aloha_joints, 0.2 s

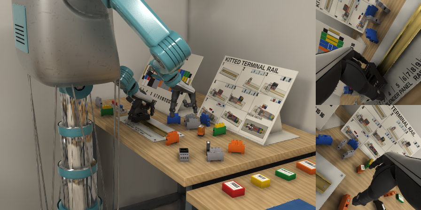R joints 30 43 -77 110 0 -67 80, 366 -172 932, 0 0 -100, 100 0 0, 61, tips 15 -5 124, 15 98 125, 6 44 74. L joints 9 11 -62 85 -31 -77 60, 326 97 856, 1 35 -94, -100 3 0, 61, tips 15 5 124, 15 -98 125, 6 -43 71. Torso joints 519. Base. Camera -498 -1468 1402, 48 83 -27, 87 -50 0
[0.149, 0.194, -1.083, 1.490, -0.538, -1.350, 1.048, 0.63, 0.015, 0.005, 0.124, 0.015, -0.098, 0.125, 0.006, -0.043, 0.071, 0.515, 0.753, -1.345, 1.926, 0.006, -1.166, 1.404, 0.63, 0.015, -0.005, 0.124, 0.015, 0.098, 0.125, 0.006, 0.044, 0.074, 0.519, 0.000, 0.000, 0.000]

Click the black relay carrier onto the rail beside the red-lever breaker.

[0.149, 0.194, -1.083, 1.490, -0.538, -1.350, 1.048, 0.63, 0.015, 0.006, 0.124, 0.015, -0.098, 0.125, 0.006, -0.043, 0.074, 0.515, 0.753, -1.345, 1.926, 0.006, -1.166, 1.404, 0.63, 0.014, -0.005, 0.124, 0.015, 0.098, 0.125, 0.006, 0.044, 0.074, 0.519, 0.000, 0.000, 0.000]
